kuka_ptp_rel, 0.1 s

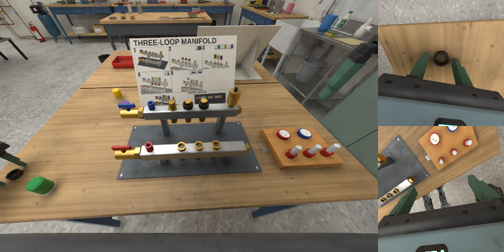R joints 150 64 -83 112 -64 115 -108, 402 -328 260, 0 1 -100, -29 -96 -1, 110. L joints 139 99 -107 112 -93 92 -90, 357 548 21, -1 0 -100, 98 -22 -1, 50. Torso joints 357. Base. Head 0 49. Camera 210 0 405, 66 0 -75, 0 -100 0

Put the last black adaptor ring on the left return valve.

L: PTP_REL {A1 -0.10, A2 0.01, A3 -0.07, A4 0.06, A5 -0.05, A6 -0.16, A7 0.05}
